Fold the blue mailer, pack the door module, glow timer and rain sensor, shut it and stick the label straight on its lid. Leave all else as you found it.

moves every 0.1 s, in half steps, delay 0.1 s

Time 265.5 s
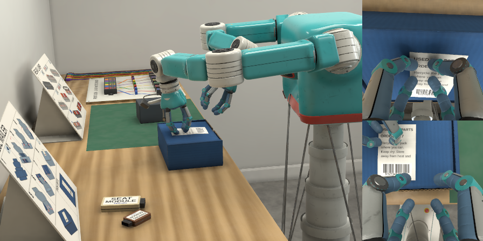C515 R518603700450586495552535578051t500467623i532500623m500532624r468500623e528554776 L495616673518598504419513557028t500521623i520500623m500480623r479500623e526558611

R460486613502498487500 L548500508498504518500
R452494615502498487500 L564506509497504522500
R451496616501498488500 L549518506496504517500
R452496615502498489500 L522528503497502508500
R455496603502498489500 L507528500499500504500
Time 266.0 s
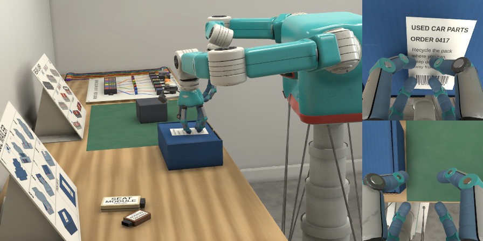C515 R508600728460592495555528579056t500466623i534500623m500535623r465500623e536552803 L505618675504600501419502559029t500521623i521500623m500479623r479500623e527557606

R463496584501498491500 L507532500498500503500
R478498548 L507532500498502511500i502500502
R492498516 L509530501495502518500i501500501
L507524497496500517500t500496499i493500498m500506499r507500498
L504518498498500511500t500491496i486500494m500512496r513500496
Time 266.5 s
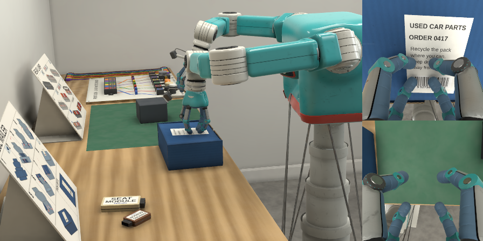C515 R501600746466594495555524580056t500466623i535500623m500535623r465500623e545551816 L506618675491600500420493559027t500521623i522500622m500480621r480500621e527556605

L501502503t500488494i483500492m500514495r514500494
L498484511t500493497i490500496m500508498r508500498
L495484526t500508503i511500505m500489505r488500505
L497502534t500511505
L498522525m500488505
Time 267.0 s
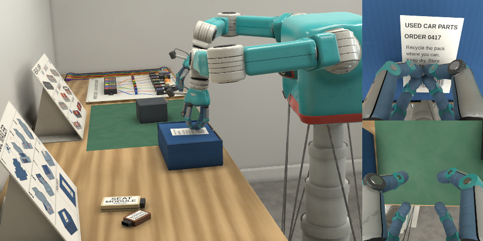C515 R500600745466594495555524580056t500466623i535500623m500535623r465500623e545551816 L506617678486599499420490559008t500512619i509500618m500490618r491500618e526556608

L499528509r494500502
L499528502501500491500m500494503r493500503
L497528501502500482500i502500501m500492504r492500504
L498528499504500476500t500501501m500491505r490500505
L500526500502500475500i503500502m500491505r490500505
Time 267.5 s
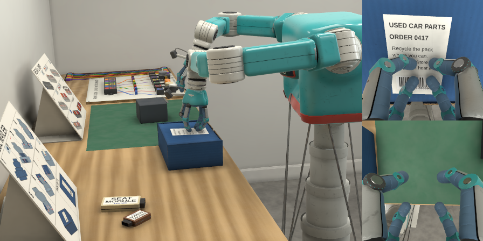C515 R501599745466594495555524580056t500466623i535500623m500535623r465500623e545550816 L505619681491600500420493559024t500520622i520500622m500483620r484500620e525557611

L503516499501500481500t500503502m500491505r489500505
L502502497t500504502i504500503m500491504r490500504
L484494494t500505503i505500503m500491504r490500503
L463488490t500505502
L455496489t500502501i503500502m500496501r497500500
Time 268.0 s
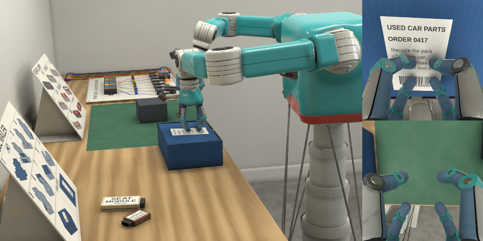C515 R500600745466594495555524580056t500466623i535500623m500535623r465500623e545551816 L503618681503600501419502559033t500522623i521500623m500475625r475500625e525558612

L460508492t500499499i499500500m500503498r504500498
L476522496i498500499m500506497r506500498
R500500500 L492534497t500499499m500507497r506500498
L499534497m500507498
L499528497i503500501m500507498
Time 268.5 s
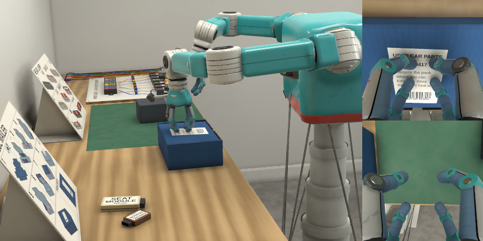C515 R501599745466594495555524580056t500466623i535500623m500535623r465500623e545551816 L495618680502600501419501559033t500521622i520500622m500474623r476500623e525558614

L499510494m500507499r502500500
L500488493500500500500t500502502m500506499r502500500
L502466487499500502500i504500502m500501500
L507444478m500498501
L513440444499500502500i500500501
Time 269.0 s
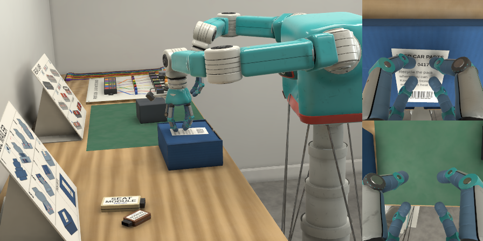C515 R500600745466594495555524580056t500466623i535500623m500535623r465500623e545551816 L495615678502600501420501559027t500522623i522500623m500481622r479500623e525556613

L516446407i499500500
L518450387r499500500
L520450384499500502500
L521450386
L521450386
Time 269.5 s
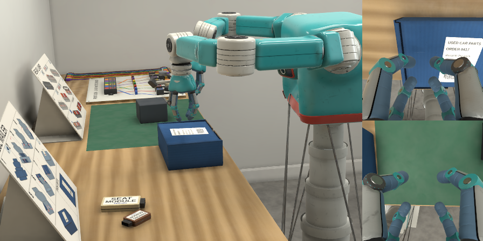C515 R500600745466594495555524580056t500466623i535500623m500535623r465500623e545551816 L499600652500600500419500559030t500522624i522500623m500479623r478500623e536546586

L517452391500500500500
L517458403
L511474445
L505490482500500500500
hold
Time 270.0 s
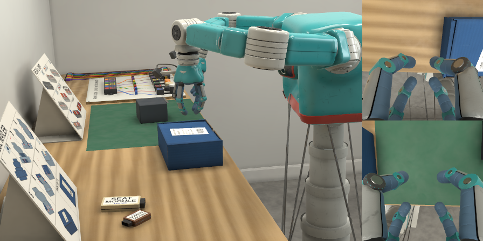C515 R500600745466594495555524580056t500466623i535500623m500535623r465500623e545551816 L502591630500600500419500559030t500522624i522500623m500479623r478500623e547542572

hold
hold
hold
R503496499
R507494500
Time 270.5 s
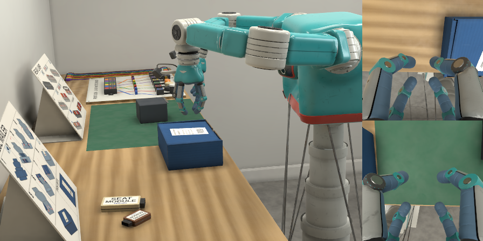C515 R500600745466594495555524580056t500466623i535500623m500535623r465500623e545551816 L502591629500600500419500559030t500522624i522500623m500479623r478500623e547542572

hold
hold
hold
L507512536501500503500
L513528574498500506500
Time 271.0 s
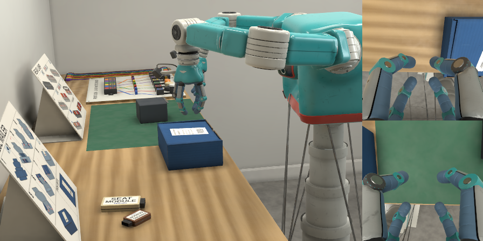C515 R501599745466594495555524580056t500466623i535500623m500535623r465500623e545550816 L502591629500600500419500559030t500522624i522500623m500479623r478500623e547542572

L516538595497500508500e454516551
L517540600500500507500e452514561
Re500496500 L519542602500500507500e451520566
L519542602500500507500
L517540600500500507500
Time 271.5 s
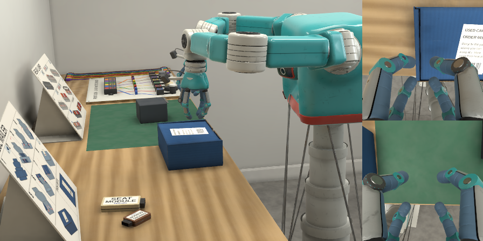C515 R501600745466594495555524580056t500466623i535500623m500535623r465500623e545550816 L506601653494600499420496559030t500522624i522500623m500479623r478500623e536546586

L516542595500500507500
L510542582498500506500
L504542565499500504500
L501540549
L501540534
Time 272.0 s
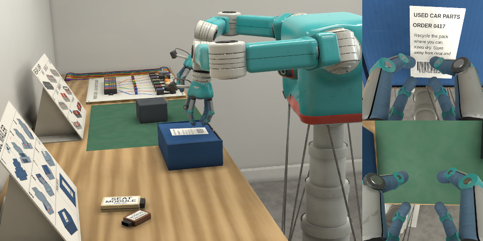C515 R501600746466594495555524580056t500466623i535500623m500535623r465500623e545550816 L509614678488599498420492559030t500522624i522500623m500479623r478500623e526555608

L501536517
L502530504
L501528498
Lm500497503
L499516497m500496503r496500503
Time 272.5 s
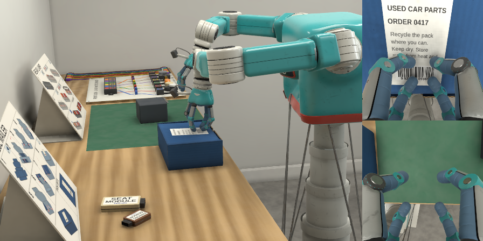C515 R502599745466594495555524580056t500466623i535500623m500535623r465500623e545550816 L509618682487599499420491560028t500522624i522500623m500481621r481500621e526557611

L499504494i499500500m500495504r496500504
L501494481499500502500t500499499m500494504r495500504
L502490468r494500504
L506498463m500495502r496500502
L505508467
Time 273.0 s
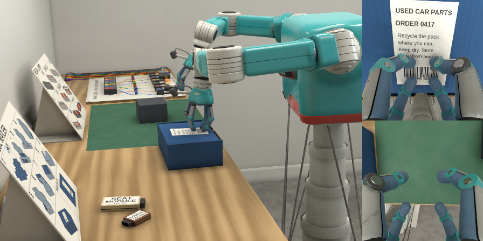C515 R501600745466594495555524580056t500466623i535500623m500535623r465500623e545550816 L509617679487599498420491560031t500521623i522500623m500478624r477500624e526556608

L503522481m500499500r499500500
L502532487m500499500
L502534489r500500501
Lr500500501
L499522490497500498500m500498502
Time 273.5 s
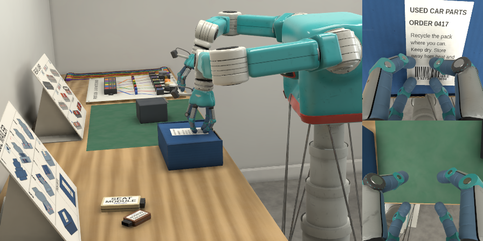C515 R502599746466594495555524580056t500466623i535500623m500535623r465500623e545550816 L510618676487599500420489559029t500521623i522500623m500478622r477500622e527557604

L501506488497500498500r499500502
L499482483497500498500m500497503r499500503
L499458476497500498500
L502438461499500497500m500499500r501500500
L505436438501500496500m500501499
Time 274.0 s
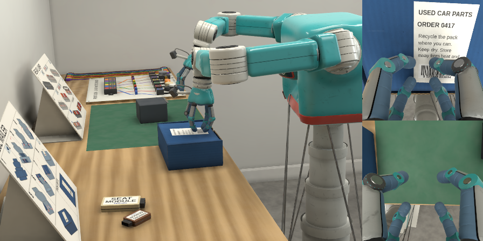C515 R501600745466594495555524580056t500466623i535500623m500535623r465500623e545550816 L509614673490599499420493559031t500521623i522500623m500477624r477500625e528555602

L504440411502500494500m500502499
L505444395502500494500r501500499
L507446389500500493500
L507446389500502493500
L505450395500502493500
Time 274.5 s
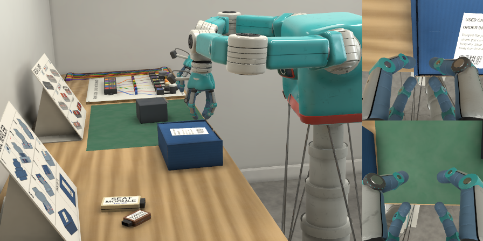C515 R501599745466594495555524580056t500466623i535500623m500535623r465500623e545550816 L510599649495600500420496559030t500521623i522500623m500478623r478500623e539546581

L503456408500500493500e559468444
L502472446e534480470
hold
hold
hold
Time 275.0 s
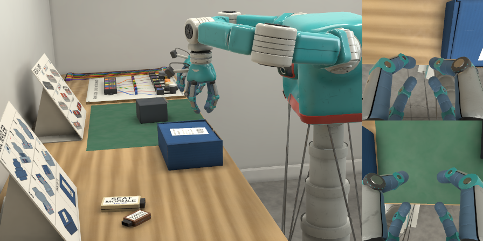C515 R501599745466594495555524580056t500466623i535500623m500535623r465500623e545550816 L511590631500600500420499560029t500521623i522500623m500478623r479500623e550540569

hold
L503496499
hold
hold
hold
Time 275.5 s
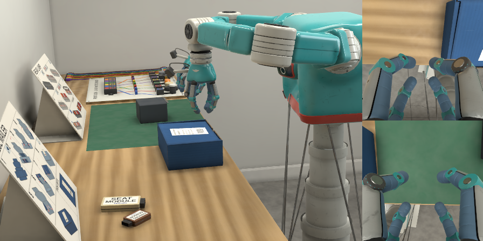C515 R501600745466594495555524580056t500466623i535500623m500535623r465500623e545550816 L511590631500600500420500560029t500521623i522500623m500478623r479500623e550540569

hold
hold
hold
hold
hold
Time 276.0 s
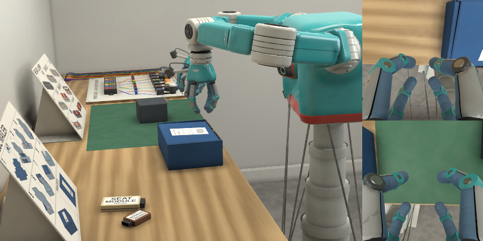C515 R501599745466594495555524580056t500466623i535500623m500535623r465500623e545550816 L511590631500600500420500560029t500521623i522500623m500478623r479500623e550540569

done
